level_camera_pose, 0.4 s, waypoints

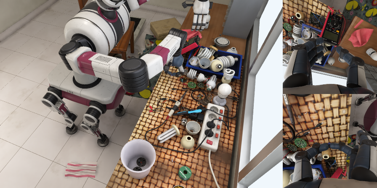R 159 783 792, 0 100 0, -91 0 42, 2, tips 0 -12 129, 23 78 145, 0 7 130, -23 79 145. L 298 631 1015, 0 100 0, 7 0 100, 34, tips 0 27 145, 23 -25 146, 0 -25 146, -23 -25 146. Camera 844, 0 76 64, 100 0 0
R540696448500600500409500542002t500500500i500500500m500500500r500500500 L574658504500600500507500600034t500500500i500500500m500500500r500500500

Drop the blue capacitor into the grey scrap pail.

R536687438500600500401500515000t500504498m500494497 L574659497500600500520500598034
